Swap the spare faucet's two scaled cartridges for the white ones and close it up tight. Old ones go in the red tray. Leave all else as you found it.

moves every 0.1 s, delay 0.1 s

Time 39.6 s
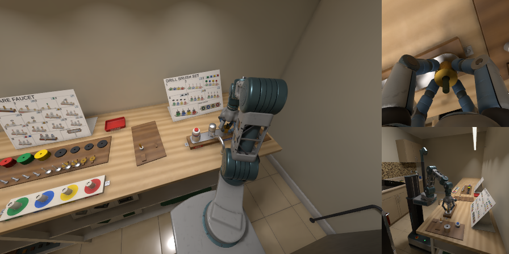C547 R555650390500600500570500428037t500472658i528500658m500528658r473500658e548550326 E484547

R500499500500444500500t500524488i466500479m500464479r533500480
R500499500500442500500t500525486i464500477m500462476r536500477
R500498500500442500500t500524487r535500478
R500498500501442500500m500463477
R500498500501442500500
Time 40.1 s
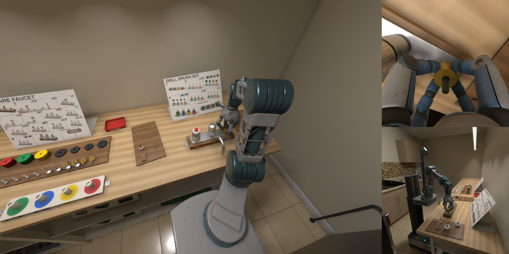C547 R555650389500600500599500513033t500474656i526500657m500526657r474500657e551551326 E484547

R500498500500442500500
R500498500500442500500e510502499
R499497500500442500500
R499497500500443500500
R499497500500443500500
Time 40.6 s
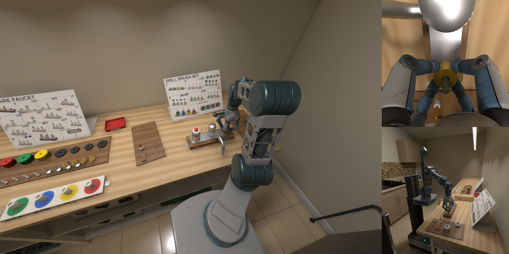C547 R555650389500600500537500593033t500474656i526500657m500526657r474500657e554551325 E484547

R499497500500442500500
R499497500500442500500
R499497500500442500500
R499497499500442500500
R499497499500442500500
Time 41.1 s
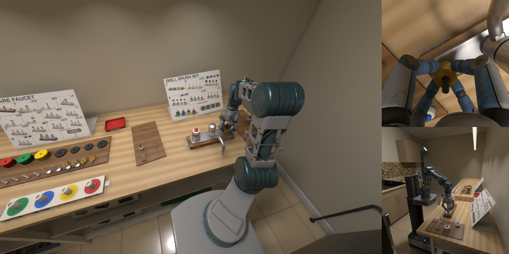C547 R555650390500600500438500578033t500474656i526500657m500526657r474500657e557552325 E484547

R499496499500442500500
R499496499500442500500
R499496499500442500500
R499496499500442499500
R499496499500442499500e505503497
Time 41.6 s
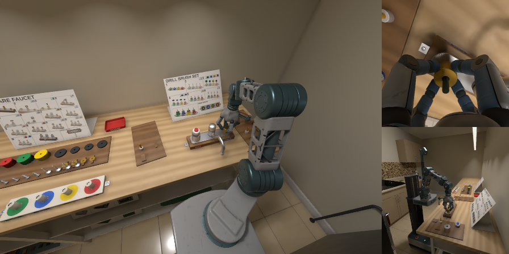C547 R555650389500600500401500484033t500474656i526500657m500526657r474500657e559553324 E484547

R500496499500443500500
R500496499500446500500
R500496499501466500500
R500496499501487500500
hold
